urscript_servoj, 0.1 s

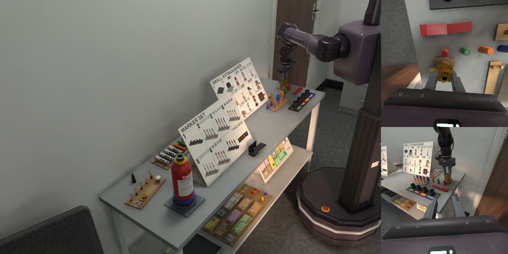R joints 76 98 -122 125 2 27 -130, 382 -205 162, 47 81 -34, 87 -50 0, 34. L joints 94 8 -126 63 -59 18 -10, 577 84 61, 0 0 -100, -36 93 0, 32. Torso joints 723. Base. Camera -1163 1390 1084, 79 -28 -54, -37 -93 -7
servoj([1.3272, 1.7125, -2.1286, 2.1836, 0.0384, 0.4654, -2.2711]) # right
rq_move(175) # right
servoj([1.6387, 0.1407, -2.1906, 1.0988, -1.0345, 0.3225, -0.1795]) # left
rq_move(182) # left
set_torso([0.723])
set_base([0.000, 0.000, 0.0000])

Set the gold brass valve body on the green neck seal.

servoj([1.3277, 1.7139, -2.1271, 2.1852, 0.0350, 0.4637, -2.2711]) # right
servoj([1.6464, 0.1455, -2.1880, 1.1075, -1.0401, 0.3237, -0.1788]) # left
rq_move(254) # left
set_base([0.000, 0.000, -0.0003])
